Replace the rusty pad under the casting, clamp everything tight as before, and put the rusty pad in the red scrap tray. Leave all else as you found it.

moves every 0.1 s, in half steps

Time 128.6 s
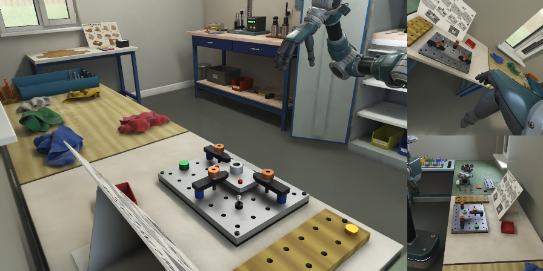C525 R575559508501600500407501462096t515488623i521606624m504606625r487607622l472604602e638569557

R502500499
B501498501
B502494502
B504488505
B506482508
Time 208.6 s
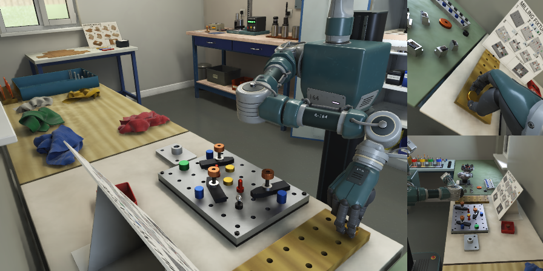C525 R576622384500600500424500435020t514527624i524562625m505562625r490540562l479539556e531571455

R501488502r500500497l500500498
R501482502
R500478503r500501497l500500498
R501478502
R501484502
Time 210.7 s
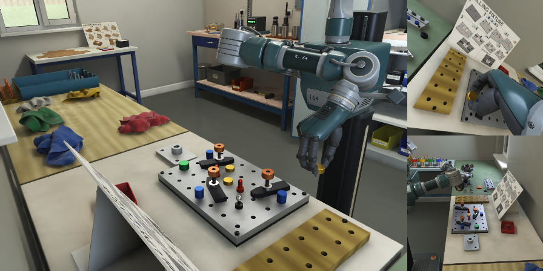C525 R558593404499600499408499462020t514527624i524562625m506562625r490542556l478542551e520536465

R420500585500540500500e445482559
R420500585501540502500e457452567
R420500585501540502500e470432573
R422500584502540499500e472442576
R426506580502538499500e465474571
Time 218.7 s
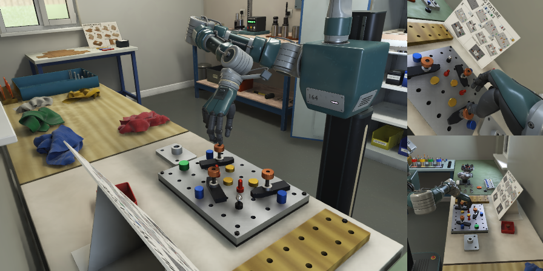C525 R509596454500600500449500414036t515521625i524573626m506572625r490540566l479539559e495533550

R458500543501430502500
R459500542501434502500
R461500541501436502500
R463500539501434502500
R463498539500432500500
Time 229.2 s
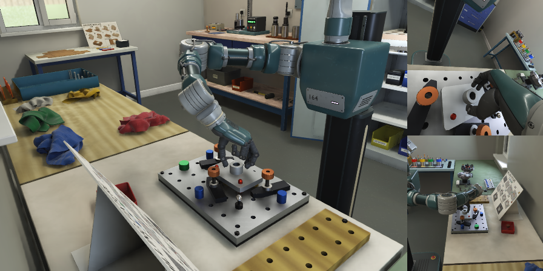C525 R518609440499600498600501494045t515517624i524577625m506577625r490540560l478541554e489548518

R519428492500466500500r500500503l501498504e509472467
R533440483501436502500i500499500r500500502l501499504e515480427
R545464475503414503500r500500502e524484398
R548486473503404503500r500500502e532494389
R549498474503400503500r500500502e539500391
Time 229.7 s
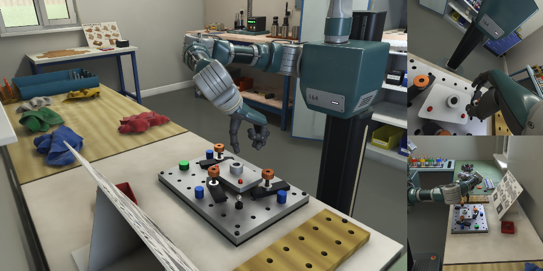C525 R526597436499600498586501550044t515517624i524576625m506576625r490540564l479539559e494542499

R548500476503398503500r500500502e546498399
R549500477503398503500e553482408
R550500476501400502500e560462419
R549502474501400502500e564454427
R546510477501402502500e554484437
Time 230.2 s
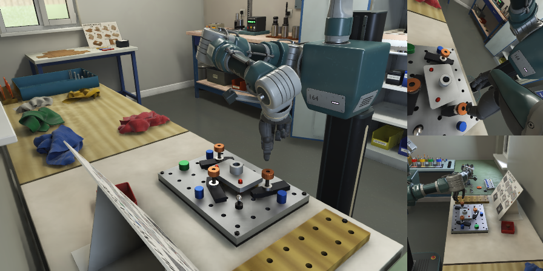C525 R538597429500600499511501599044t515517624i524576625m506576625r490540566l479539559e509535477

R540534479503416500500e534532448
R530556483503434500500e520548462
R516570491500462500500e509558474
R509570498e498562488
R501558502e493558498
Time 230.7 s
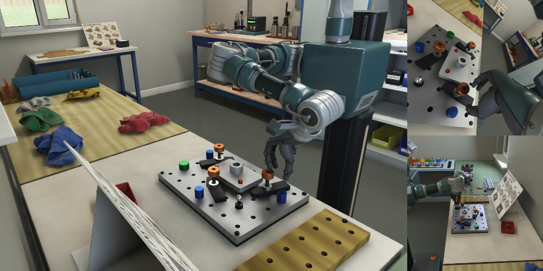C525 R544611426500600500463500593044t515517624i524576625m506576625r490540566l479539559e513547468

R500538500e497542497
R501516502
hold
R501500502
hold
hold
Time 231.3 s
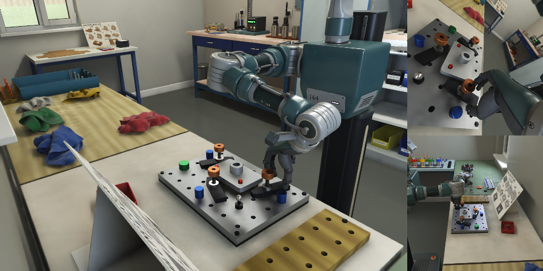C525 R544616426500600500463500593044t515517624i524576625m506576625r490540566l479539559e513552468

hold
R503504500t500505500i500495500m500496500
R501510502
R501518502t500501500i500499500m500499500
R501522502t500507499i500497499m500497499r500500499
R503520500t500501500i500499500m500499500r499500500
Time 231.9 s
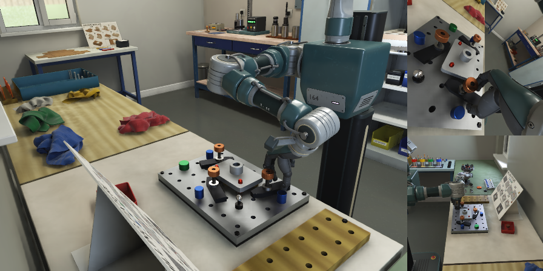C525 R544620426500600500463500593036t515521624i524572625m506573625r490540566l479539559e513554468

R502514499t500506499i500496499m500497499e500522497
Rt501515497i499492499m500493499r500500498l500500498
R501502502t500499501i500501501m500500501r500500501l500500501
Rt500495501i500503501l500500501
Rt500494501i500504501m500503501
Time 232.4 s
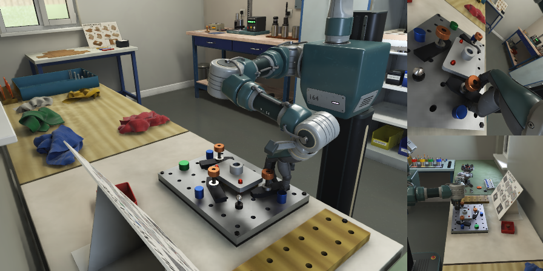C525 R544621426500600500463500593030t515524624i523569625m506570625r490540566l478539560e513557468

Rt500502500i500501500m500498500
Rt500505500m500495500
Rt500506500
Rt500505500m501500500
Rt500506499i500497500m500497499
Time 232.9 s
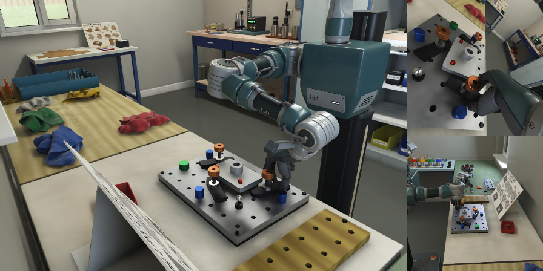C525 R544621426500600500463500593029t515525625i523570625m506568626r490540566l478539560e513557468

Rt501520494i499490498m500490497r500500497l501500498
Rt503532487i499484495m499484493l501500497
Rt504535485i498483494m499482492r500500497
Rt504535485i498483494m499481492r500500497l501500497
Rr500500497
Ri498483495r500500497l501501498
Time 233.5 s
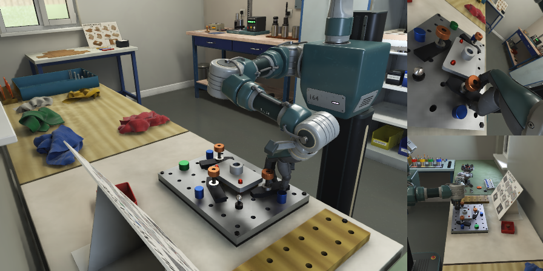C525 R544621426500600500463500593024t515528624i523567625m506567625r490540562l479539556e513557468

Rr500500497l500500498
hold
R501500502500500503500r500501497l500500498
R504498502496500511500
R507494502493500519500
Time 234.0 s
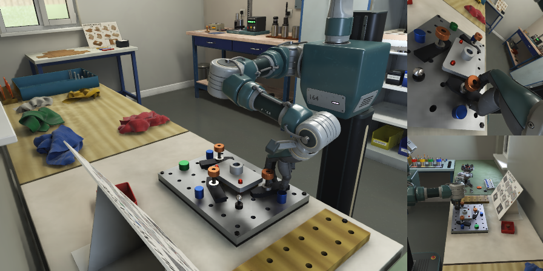C525 R544621426497600499463500593024t515528624i523567625m506567625r490541558l479540553e513557467

R507488502492502522500r500501499l500501499
R507482502492502522500
R506478500493500519500
R506474500493502516500r499501499l500501499
R506478498495514512500e514480488
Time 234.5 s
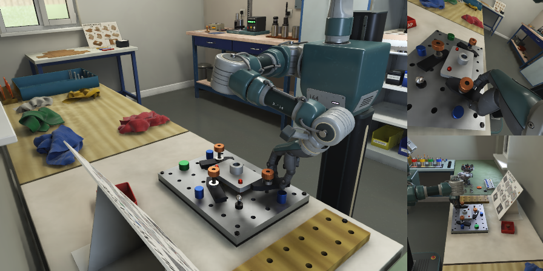C525 R545617426479597492464500593024t515529624i523567625m506567625r490542557l478541552e516552465

R508484494496526511500e517484486
R507490489498534507500e515494487
R504494489498538504500e509504492
R504496489498540501500e508504494
R501496489500540500500
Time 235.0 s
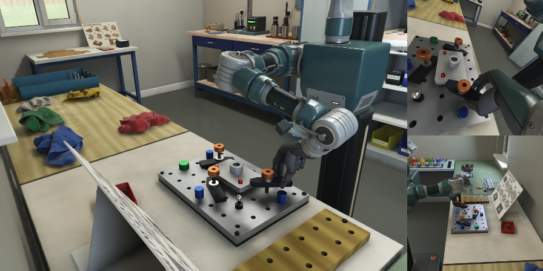C525 R545615423472596498494500600024t515528624i523567625m506567625r490542556l478541551e519551462

R499494490499538493500
R498492491497534484500
R498492494497528481500
R497492497497520484500
R499494498498510491500
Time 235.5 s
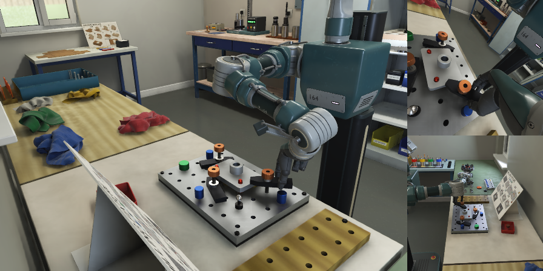C525 R545614421483598504521500598024t515528624i523567625m506567625r490542556l478541551e516555464

hold
hold
R502496499498510501500
R500496494498520501500
R498496491499528498500e497502503
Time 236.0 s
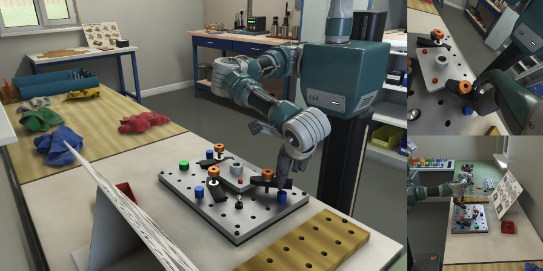C525 R545614420486599504530500595024t515528624i523567625m506567625r490542556l478541551e515556465

R498496491499534498500e495500504
R497496490499538498500e490504506
R495496491500538500500e490508506
R495496491500538500500e489508512
R495496491497538500500e486504512
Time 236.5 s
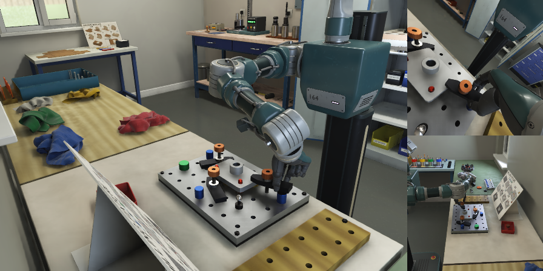C525 R543614418489599508557500582024t515528624i523567625m506567625r490542556l478541551e513557467

R494496492497540500500e484504516
R493496495497538497500e482502515
R495498497493528495500
R497498500489516493500
R500500500492508494500
